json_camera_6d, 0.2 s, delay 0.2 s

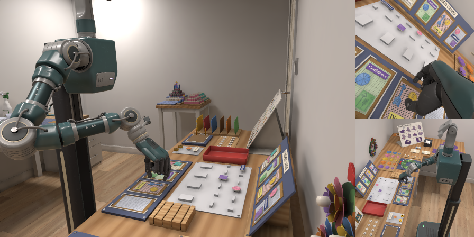R -71 200 874, -4 97 24, 93 12 -34, 25, tips 15 19 124, 15 75 125, 6 43 74, -10 40 66, -21 39 60. Base. Camera 420, -4 -98 -21
{"arm": {"position": [-0.071, 0.200, 0.874], "rotation": [0.357, -0.211, 0.910, 0.933, 0.117, -0.339], "gripper": 0.025, "thumb": [0.015, 0.019, 0.124], "index": [0.015, 0.075, 0.125], "middle": [0.006, 0.043, 0.074], "ring": [-0.010, 0.040, 0.066], "little": [-0.021, 0.039, 0.060]}, "base": [0.000, 0.000, 0.000]}

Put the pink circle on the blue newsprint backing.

{"arm": {"position": [0.025, 0.203, 0.859], "rotation": [0.357, -0.207, 0.911, 0.934, 0.081, -0.347], "gripper": 0.025, "thumb": [0.015, 0.020, 0.124], "index": [0.015, 0.075, 0.125], "middle": [0.006, 0.043, 0.074], "ring": [-0.010, 0.040, 0.066], "little": [-0.021, 0.039, 0.060]}, "base": [0.000, 0.000, 0.000]}
